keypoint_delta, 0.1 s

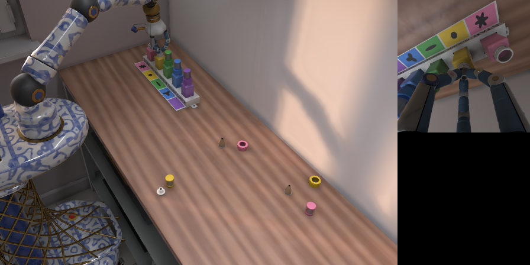R -168 983 1587, 10 99 5, 40 -8 91, 9, tips 0 -12 146, 11 7 146, -11 6 146. Base. Camera 1110, 0 69 73, 100 -1 0

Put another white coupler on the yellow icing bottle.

R500499500504500509497501492t500499500i501500500m499500500 B500500500
